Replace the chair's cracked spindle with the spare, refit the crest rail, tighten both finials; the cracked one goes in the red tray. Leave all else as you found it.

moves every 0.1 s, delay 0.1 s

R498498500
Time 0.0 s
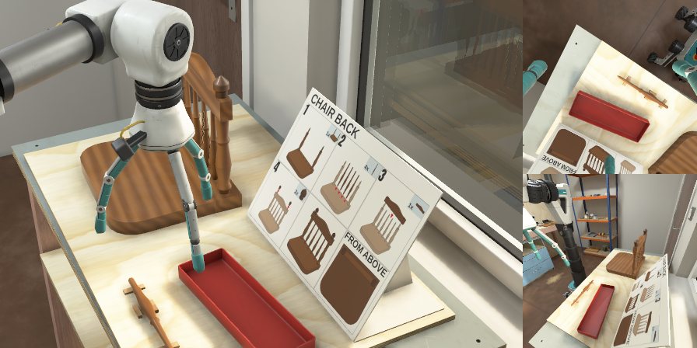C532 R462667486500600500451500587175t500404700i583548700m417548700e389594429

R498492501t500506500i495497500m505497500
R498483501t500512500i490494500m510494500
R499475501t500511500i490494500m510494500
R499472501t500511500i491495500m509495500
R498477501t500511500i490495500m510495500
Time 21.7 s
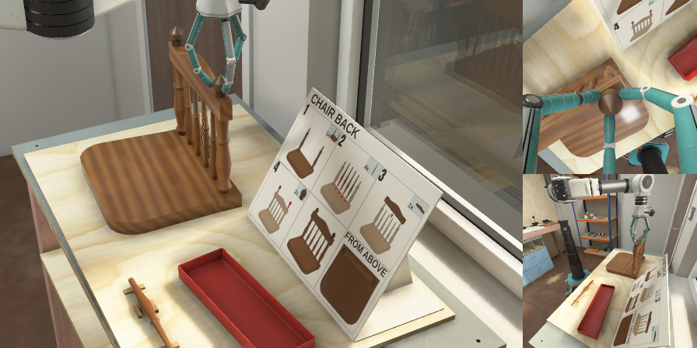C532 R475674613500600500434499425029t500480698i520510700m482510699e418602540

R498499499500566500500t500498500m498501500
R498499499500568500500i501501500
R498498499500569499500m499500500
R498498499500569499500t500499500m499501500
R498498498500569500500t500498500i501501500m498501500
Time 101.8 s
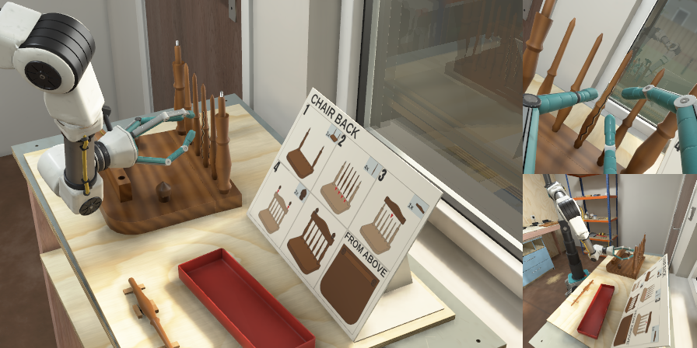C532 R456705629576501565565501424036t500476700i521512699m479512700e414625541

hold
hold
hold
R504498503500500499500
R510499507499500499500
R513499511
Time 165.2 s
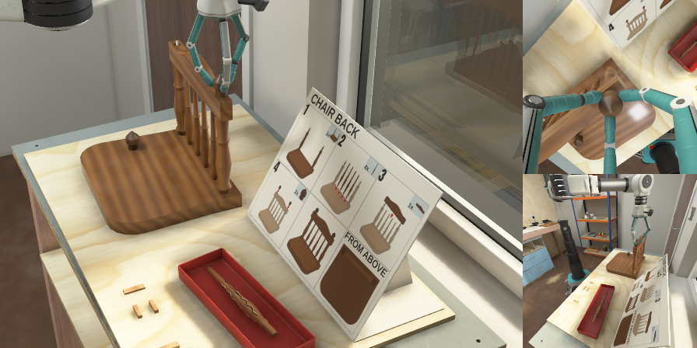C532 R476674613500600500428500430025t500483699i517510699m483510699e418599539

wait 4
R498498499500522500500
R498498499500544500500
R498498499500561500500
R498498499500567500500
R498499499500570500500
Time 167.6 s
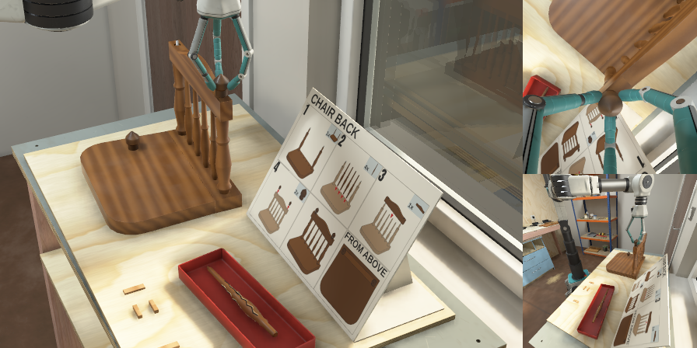C532 R475674613499600499590501544025t500482699i517510699m483510699e418600540

R500499499501571500500
R500499499501570500500
R500499499500571500500
R500499499500571500500
R500499499500571500500
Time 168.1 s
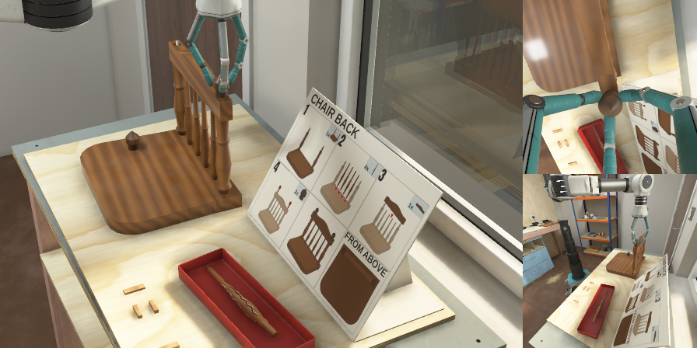C532 R475674613499600500586501449025t500482699i516510699m483510699e418600540

R499499498500571500500
R499499498500570500500
R499499498500567500500
R499499498500548500500
R499499498500527500500
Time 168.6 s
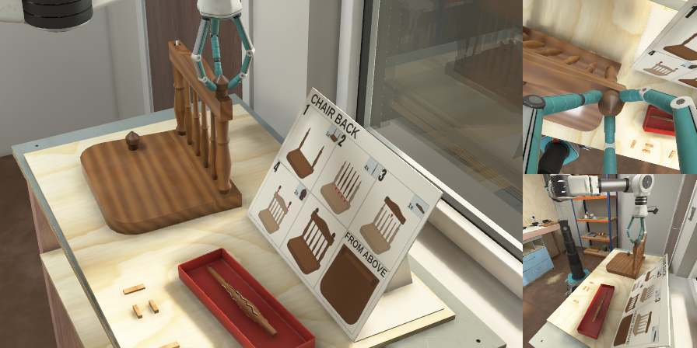C532 R476674613499600501506501400025t500482699i516510699m483510699e418599540

hold
Ri473487489m528486489
hold
hold
R498499499500499499500t500509497i486494495m514493495
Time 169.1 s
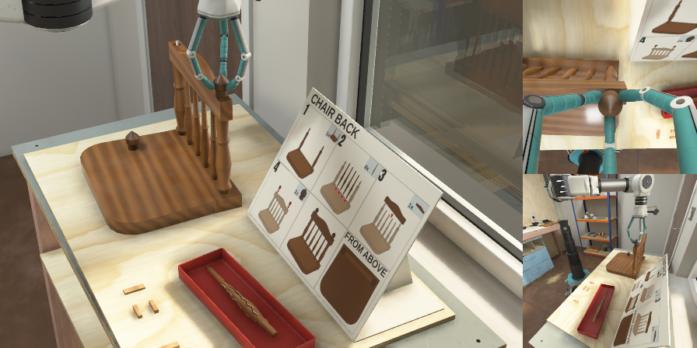C532 R476674613499600501491501400025t500482699i516510699m483510699e418600540

R498499499500494499500t500501500i499500500m500499500
R498499499500475500500t500499500i501500500m499500500
R498499499500454500500t500499500i501501500m499501500
R498499499500439500500t500499500i502501500m499502500
R498498499500432500500t500498500i502501500m499502500
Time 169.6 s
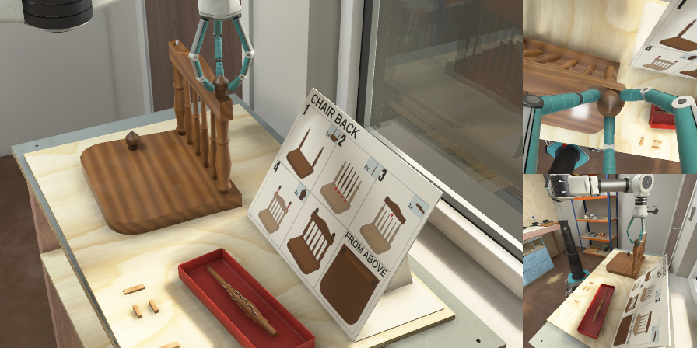C532 R476674613499600500522501402030t500479699i518511699m480511699e418600539

R498498499500430500500t500497500i503501500m498502500
R498498499500428500500i502501500m499501500
R499498500500428500500
R499498500500428500500t500499500i501501500
R498498500500428500500t500498500m499500500
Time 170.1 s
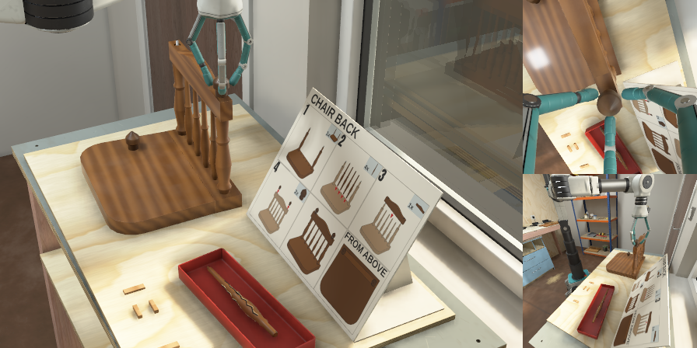C532 R476674613499600500597501475036t500476699i521513699m479513699e418600540

R498498499500428500500i501500500
R498498499500428500500
R498498499500429500500
R498498499500429500500
R498498499500428500500
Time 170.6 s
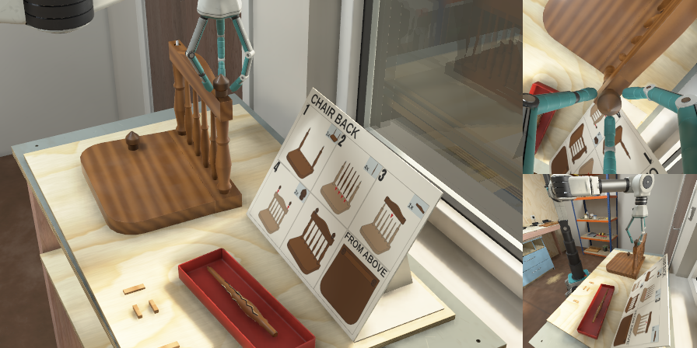C532 R476674613500600499573501569039t500474699i522513699m478513699e418600540

R498499499500428500500
R498499499500428500500
R498498499500428500500
R498498500500428500500
R498498499500428500500
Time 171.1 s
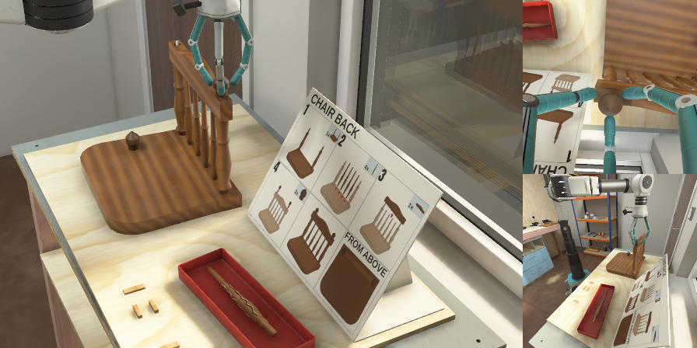C532 R476674613500600499490501599039t500474699i522513699m478513699e418600540

R498499499500428500500
R498498499500429500500
R498498499500429500500
R498498500500428500500
R498498500500428500500
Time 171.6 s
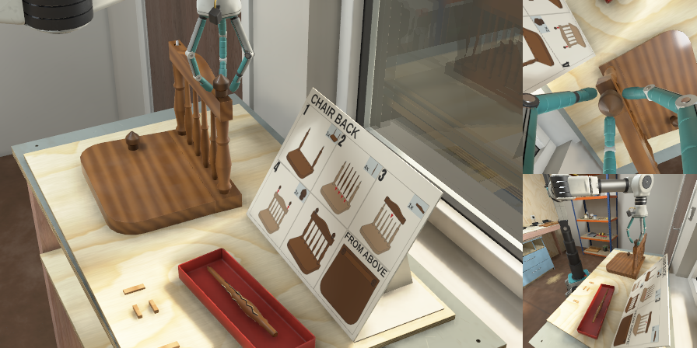C532 R476674613500600500410500545039t500474699i522513699m478513699e418600539

R498499499500428500500
R498499499500428500500
R498498499500428500500
R498498499501432500500
R498498499501451500500
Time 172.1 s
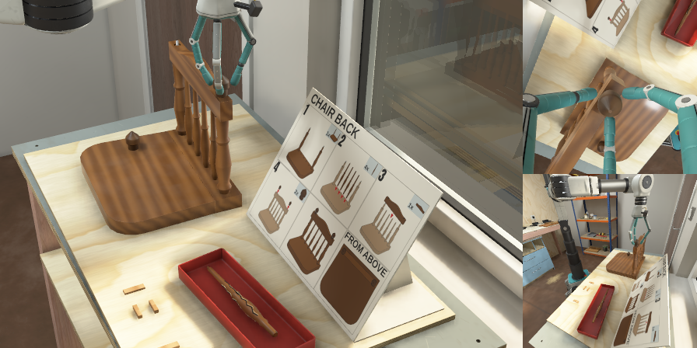C532 R476674613500600500415500447039t500474699i522513699m478513699e418600539

hold
R499498499500489500500
hold
hold
hold
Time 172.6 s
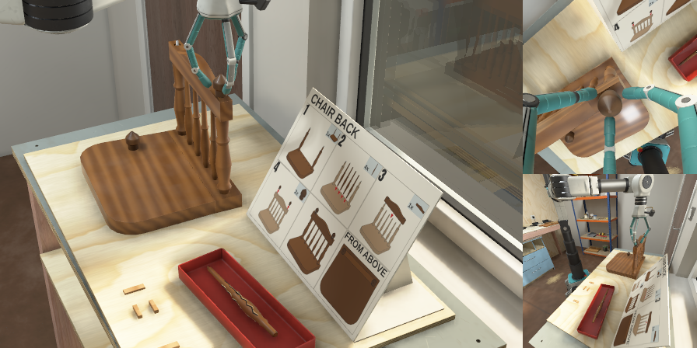C532 R476674613500600500437500422039t500474699i522513699m478513699e418600539

hold
R498498499500501499500t500504500i496498500m504498500
R498498500500503499500
Rt500504500i496498500m504498500
R497498500500507500500t500500501i500499500m501500500
R498498499500525500500t500504499i494496498m507496498
R498498499500546500500t500511496i485491494m515491494
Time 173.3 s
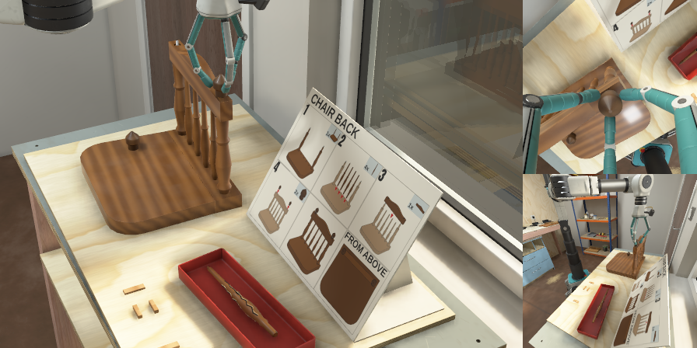C532 R476674613500600500434500425031t500478700i519511699m481511700e418600539

R498498499500561500500t500518493i476487490m524486490
R498498500500568500500t500518494i475488490m524485490
R498498500500571500500t500516494i475488490
R498498500500572500500m523484490
R498498500500572499500i474489490
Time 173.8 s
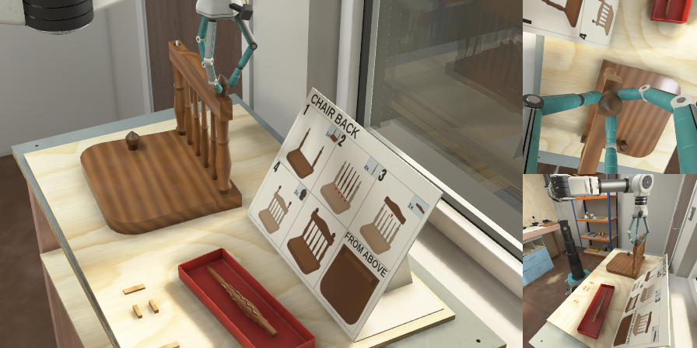C532 R476674613500600500400500493026t500482698i518508698m484511698e418600540

R498498500500571499500t500516495
R498498500500571499500
R498498500501572500500
R498498500501572500500
R499498500500572500500
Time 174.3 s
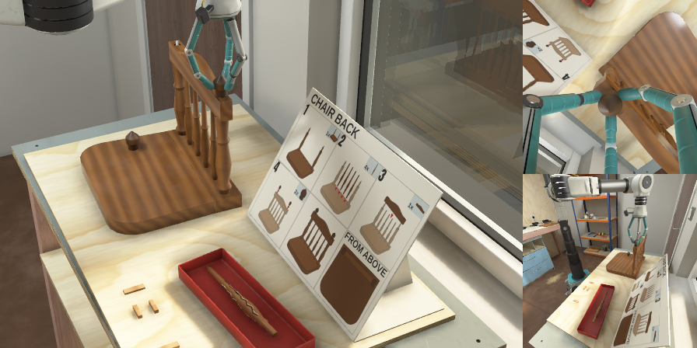C532 R475674613500600500450501586026t500481698i518508698m484511698e418600539

R499498500500572500500
R499498500500572500500i474491490m522484490
R499498500500572500500
R499498500500572500500
R499498500500572500500
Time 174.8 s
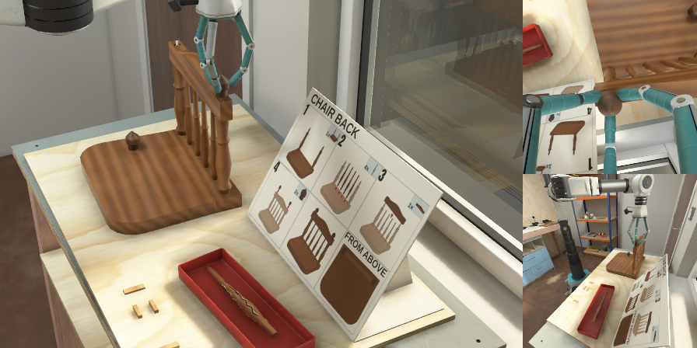C532 R475674613500600499537501593026t500481698i517508698m483510698e418601540

R499498499500572500500
R499498499500571499500
R499498499500571499500i476490491m524486490
R499498499500572500500
R499498499500572500500
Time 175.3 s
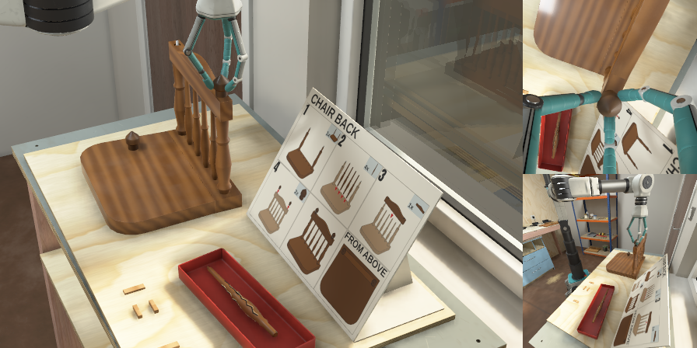C532 R475674613500600500600500508025t500481698i516508698m483510698e418601540

R499498499500572500500
R499498499500572500500
R498498499500572500500
R498498499500572500500
R498498499500572499500
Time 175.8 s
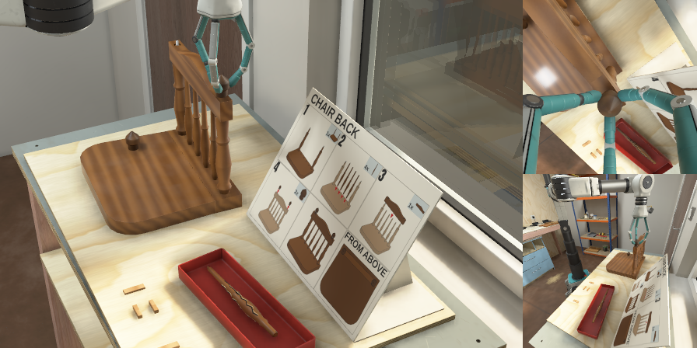C532 R476674613499600500567501426025t500481698i517508698m483510699e418601540

R498498499500568499500
R498498499500549500500m525486490
R498498499500527500500
R498498499500511500500
hold
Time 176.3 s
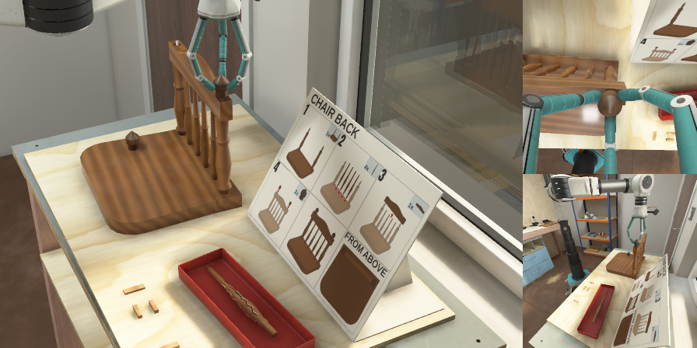C532 R476674613499600500493500400025t500481698i517508698m483511699e418601540

hold
hold
hold
R498498499500499500500t500508498i487495496m513493496
R498498500500494500500t500501500i500500501m500500501
R498498500501475500500t500499500i501500500m499500500
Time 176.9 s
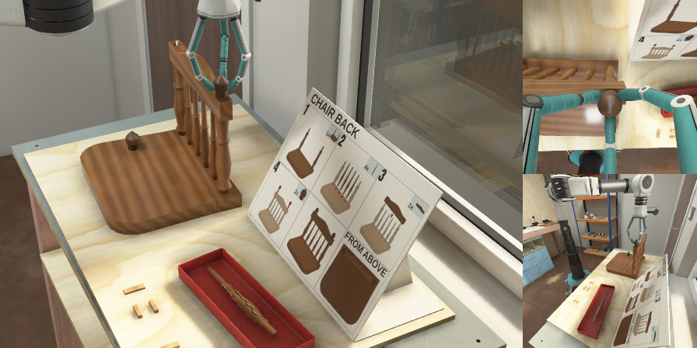C532 R476674613500600500490500400026t500481698i517509698m483511699e418601540

R498498499501455500500t500499500i501501500m499501500
R498499499500439500500t500498500i501500499m499501499
R498498499500432499500t500498499i501500499
R498499499500429500500t500498500
R498498499500428500500t500499500
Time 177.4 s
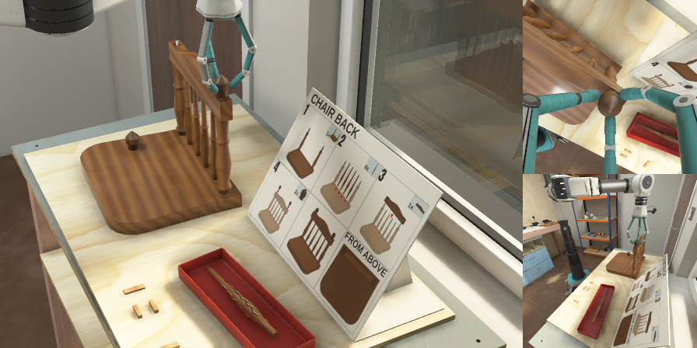C532 R475674613500600500564500423032t500478698i520510698m480512699e418601540

R498498499500428500500t500498501i502502501m498501501
R499498499500428500500t500498501
R498499499500428500500t500498501i502502501
R498499499500428500500m499500500
R498498499500428500500
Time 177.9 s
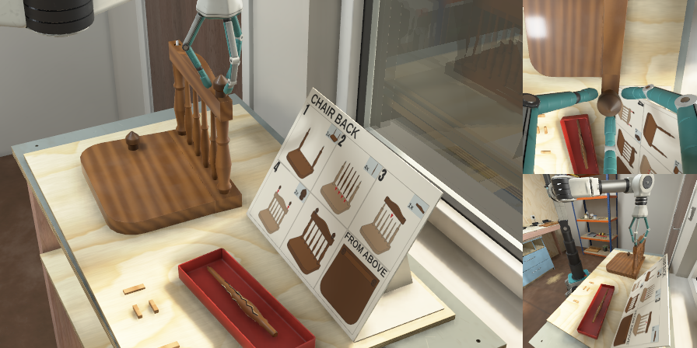C532 R475674613499600499600501504037t500475699i522512699m479513700e418601540

R499498499500428500500t500499500i501501500
R498498499500428500500
R498498499500428500500
R498498499500428500500
R498498499500428500500
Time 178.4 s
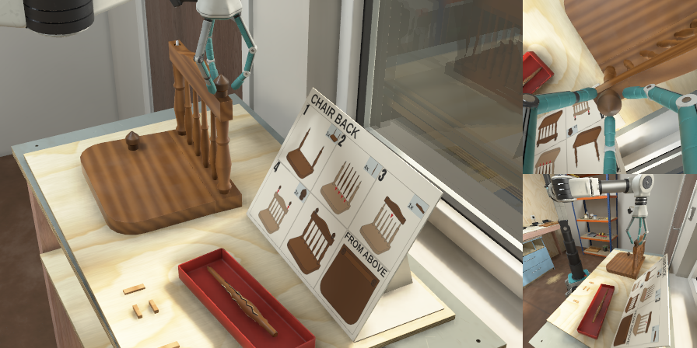C532 R475674613500600499549501587039t500474699i523513699m478513699e418602540

R498498499500428500500
R498498499500428500500
R498498499500428500500
R498499499500428500500
R498499499500428500500
